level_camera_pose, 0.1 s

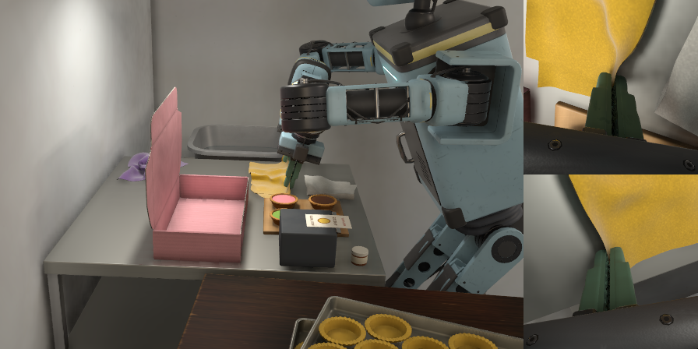R 92 549 1621, -26 97 1, -97 -26 3, 2. L 88 548 1424, -25 97 1, 97 25 -3, 2. Base. Camera 580, 1 35 94, 100 -3 0
R523637655474597501403474503002 L522637606475597501597525497002 B500500500

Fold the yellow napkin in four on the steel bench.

R524638655473596501404473503000 L523638606474597500597526497001
